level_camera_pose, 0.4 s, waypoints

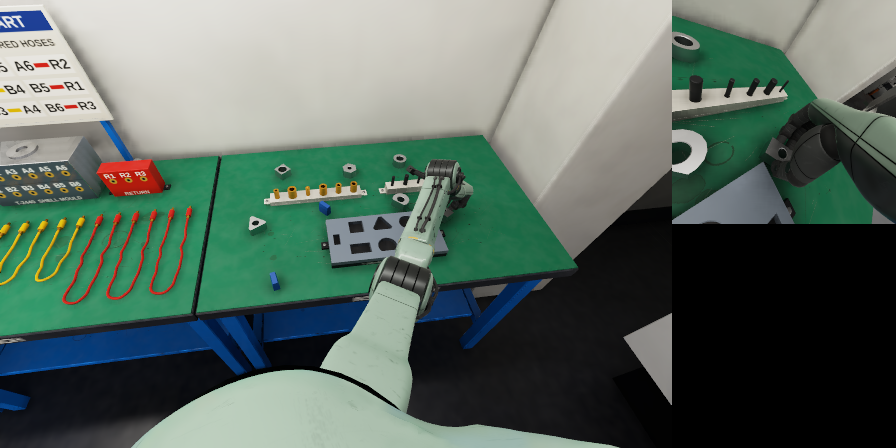R 343 739 668, 0 100 0, 77 0 63, 27, tips 20 35 148, 31 81 149, 8 81 149, -13 49 76. Base. Camera 772, 0 77 63, 100 0 0
R586685417500600500577500563027t500500500i500500500m500500500r500500500 B500500500

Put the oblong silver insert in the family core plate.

R584677416500600500576500565012t502521494i499490497m499490497r500501495
